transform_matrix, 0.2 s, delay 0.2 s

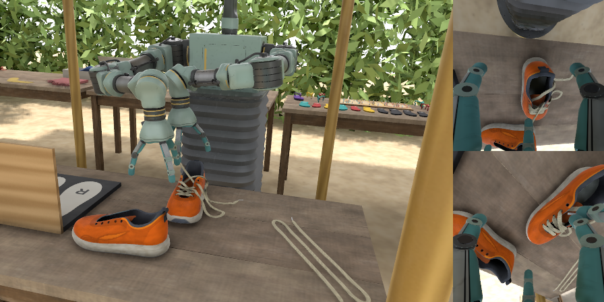R 553 -71 138, 0 9 -100, -25 96 8, 142, tips 0 -82 146, 70 40 147, -71 41 147. L 378 -59 139, 0 9 -100, -57 82 7, 142, tips 0 82 146, 71 -41 147, -71 -40 147. Base. Camera 1478 313 535, -93 -19 -32, -22 97 5
right matrix: -0.968 -0.253 0.004 0.553 -0.251 0.964 0.088 -0.071 -0.026 0.084 -0.996 0.138; gripper: 0.142; thumb: 0.000 -0.082 0.146; index: 0.070 0.040 0.147; middle: -0.071 0.041 0.147
left matrix: -0.819 -0.574 0.005 0.378 -0.571 0.816 0.093 -0.059 -0.057 0.073 -0.996 0.139; gripper: 0.142; thumb: 0.000 0.082 0.146; index: 0.071 -0.041 0.147; middle: -0.071 -0.040 0.147
base: 0.000 0.000 0.000

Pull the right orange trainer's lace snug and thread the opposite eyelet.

right matrix: -0.968 -0.251 -0.002 0.551 -0.251 0.966 0.068 -0.117 -0.015 0.066 -0.998 0.158; index: 0.089 0.046 0.137
left matrix: -0.825 -0.566 0.009 0.383 -0.564 0.823 0.072 -0.101 -0.048 0.055 -0.997 0.158; index: 0.072 -0.041 0.147; middle: -0.086 -0.049 0.137
